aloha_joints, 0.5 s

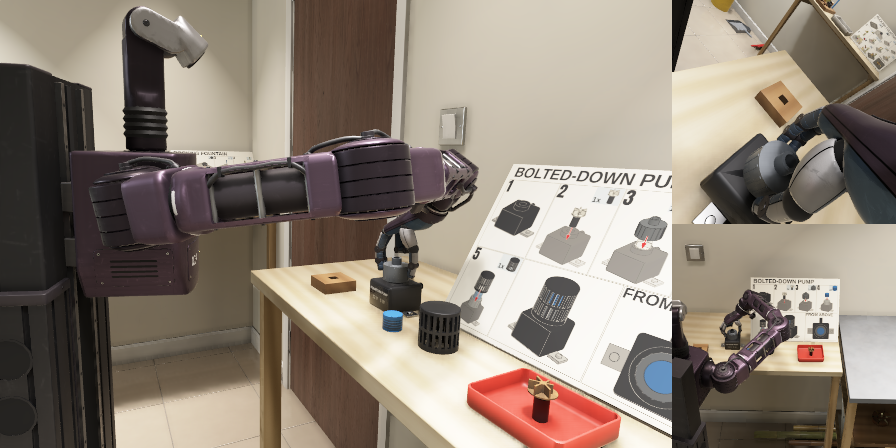R joints 101 28 -98 81 135 -76 -72, 476 -14 924, -1 1 -100, -49 87 1, 53, tips 13 6 104, 20 72 105, 5 72 105, -9 34 55, -18 33 50. Torso joints 540. Base. Camera 223 -784 1128, 17 97 -16, 98 -17 3
[1.760, 0.486, -1.706, 1.411, 2.363, -1.321, -1.261, 0.66, 0.013, 0.006, 0.104, 0.020, 0.072, 0.105, 0.005, 0.072, 0.105, -0.009, 0.034, 0.055, -0.018, 0.033, 0.050, 0.540, 0.000, 0.000, 0.000]

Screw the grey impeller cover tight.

[1.763, 0.471, -1.711, 1.393, 2.365, -1.347, -1.294, 0.50, 0.013, 0.016, 0.104, 0.020, 0.064, 0.105, 0.005, 0.064, 0.105, -0.009, 0.034, 0.056, -0.018, 0.033, 0.050, 0.540, 0.000, 0.000, 0.000]
